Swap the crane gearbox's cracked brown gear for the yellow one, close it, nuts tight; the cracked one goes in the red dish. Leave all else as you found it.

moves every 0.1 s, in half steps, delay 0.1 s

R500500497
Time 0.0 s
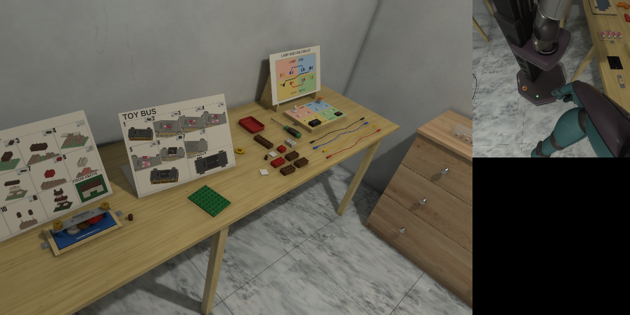C538 R434654266546584471412538470096t515488623i521606624m504606625r487607622l472604602e369599234

R500496497
R498490499e500492500
R500480500e500482500
R500470500e500468500
R501458498e500456500
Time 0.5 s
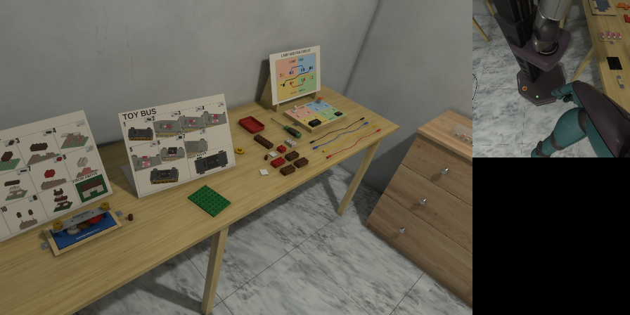C538 R433652266546584471412538470096t515488623i521606624m504606625r487607622l472604602e369599234

R500446497e500448500
R500436497e500444500
R500432497e500442500
R501432498e500442500
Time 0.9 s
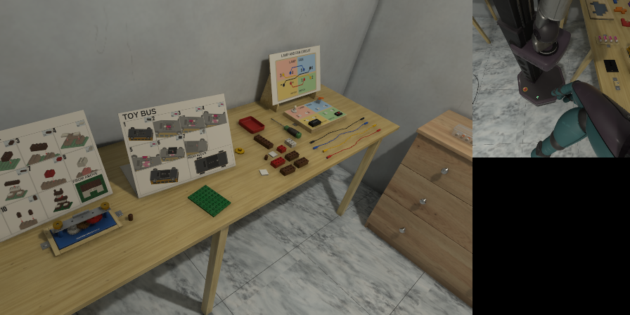C538 R433644266546584471412538470096t515488623i521606624m504606625r487607622l472604602e369591234

R501436498e500442500
R500440497e500442500
R500440497e500442500
R500442497e500442500
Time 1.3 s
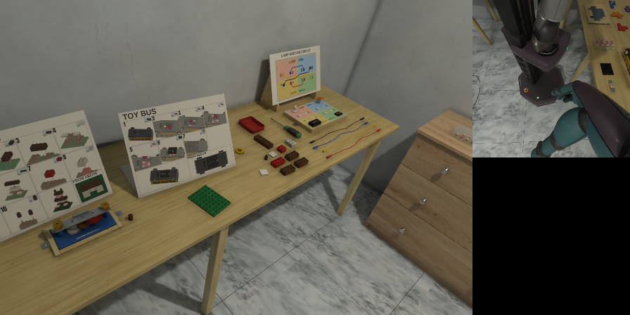C538 R434634266546584471412538470096t515488623i521606624m504606625r487607622l472604602e369583234

R500440497e500442500
R498442499e500442500
R498440499e500442500
R500442500e500442500
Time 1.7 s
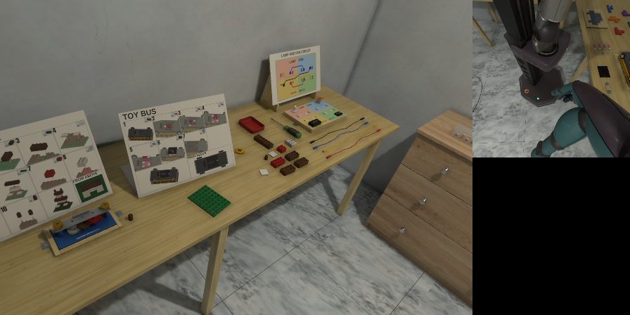C538 R434625266546584471412538470096t515488623i521606624m504606625r487607622l472604602e369574234

R501444498e500442500
R501442498e500442500
R500442497e500442500
R500442497e500442500
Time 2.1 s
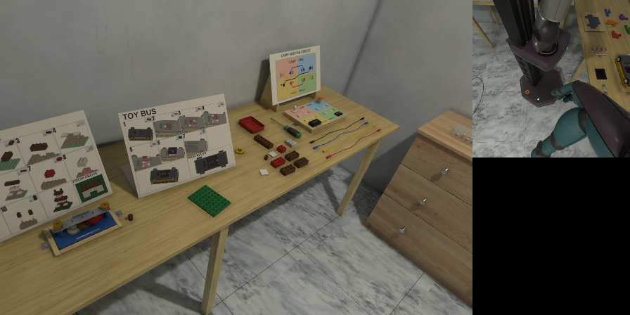C538 R434617266546584471412538470096t515488623i521606624m504606625r487607622l472604602e369565234

R500442497e500442500
R500440497e500442500
R500442497e500442500
R500442497e500442500
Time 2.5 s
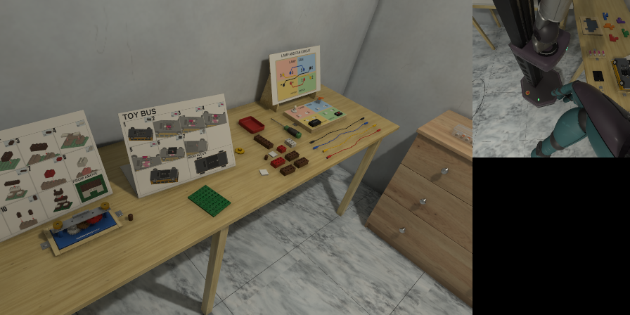C538 R434608266546584471412538470096t515488623i521606624m504606625r487607622l472604602e369556234

R500442497e500442500
R501442498e500442500
R501442498e500442500
R501442498e500442500
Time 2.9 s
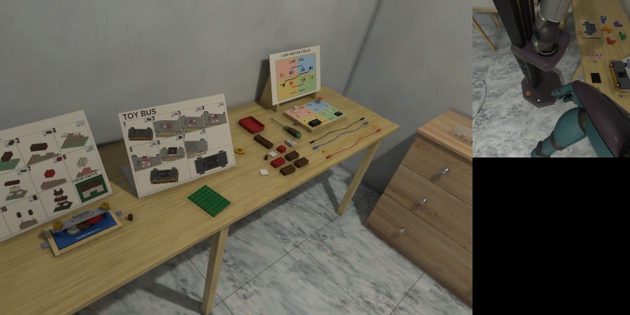C538 R434599266546584471412538470096t515488623i521606624m504606625r487607622l472604602e369547234

R500442497e500442500
R500442497e500442500
R500446497e500442500
R500454497e499442502
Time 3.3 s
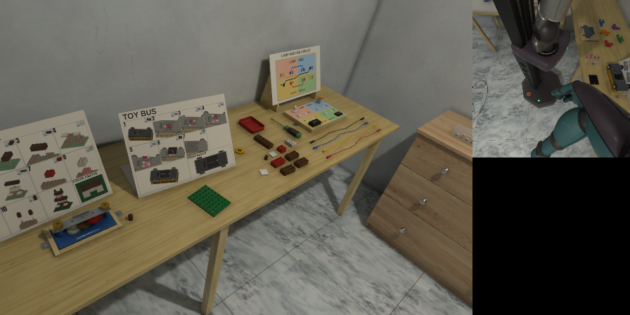C538 R434590266546584471412538470096t515488623i521606624m504606625r487607622l472604602e369538234

R498464499e499452502
R498476499e500466500
Re500484500
R500492497
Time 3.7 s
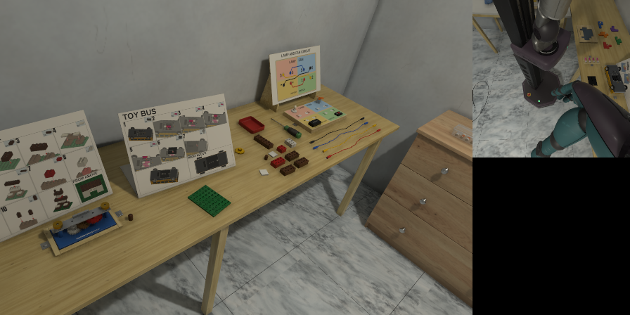C538 R433585266546584471412538470096t515488623i521606624m504606625r487607622l472604602e369530234

hold
hold
hold
hold
hold
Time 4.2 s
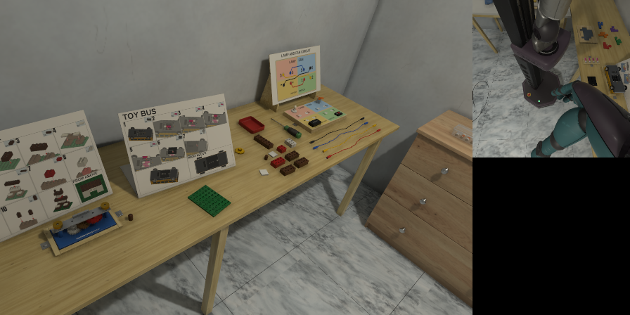C538 R433584266546584471412538470096t515488623i521606624m504606625r487607622l472604602e369529234

B501497501
B503492503
B505486505
R504500501 B506481507
B508476509
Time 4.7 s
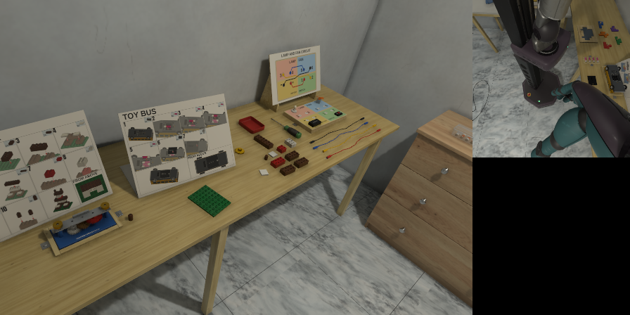C538 R435584267547584472413538470096t515488623i521606624m504606625r487607622l472604602e371529235

B510471511
B511467512
B513462514
B514458515
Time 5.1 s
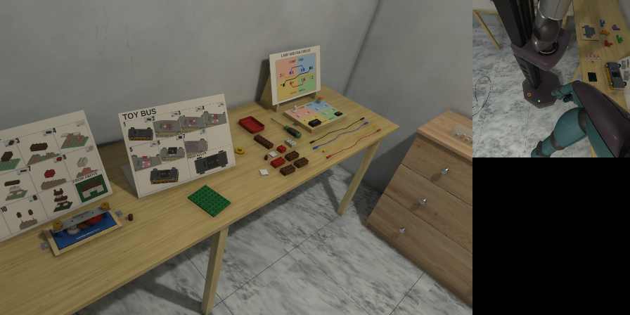C538 R444584275547584473414538467096t515488623i521606624m504606625r487607622l472604602e380530241

B516454517
B517450518
B519446520
B520443521
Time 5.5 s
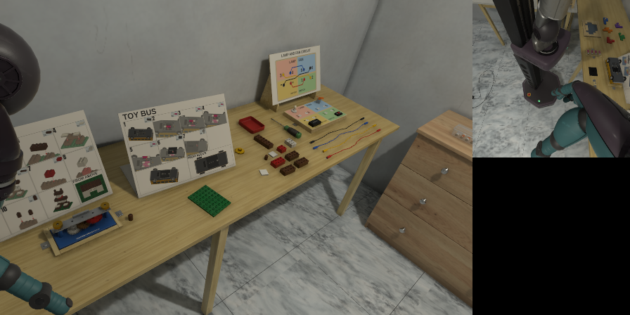C538 R457584287548584475415538463096t515488623i521606624m504606625r487607622l472604602e395530250

B521440522
B522437523
B524434525
B525432526
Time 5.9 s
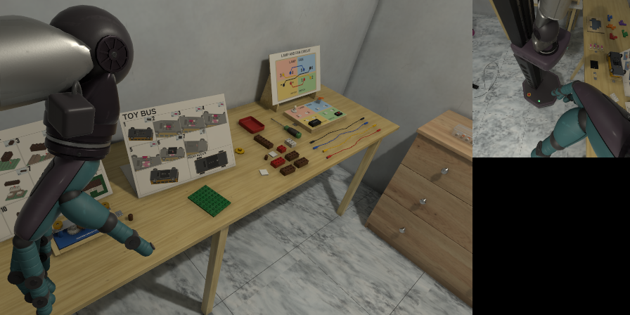C538 R474584304550584478418538458096t515488623i521606624m504606625r487607622l472604602e415530264

B525430526
B525428526
B526427527
B527426528
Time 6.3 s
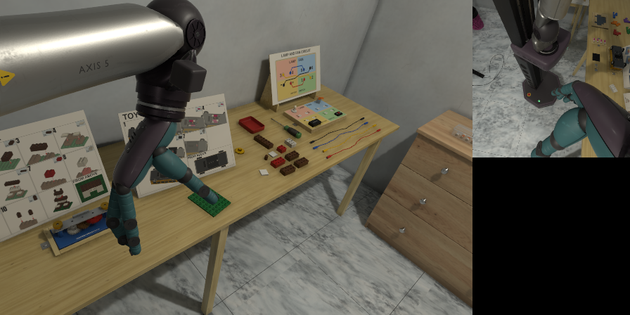C538 R492584326551584482421538452096t515488623i521606624m504606625r487607622l472604602e436530281

B527425528
B527425528
B526425528
B526426527
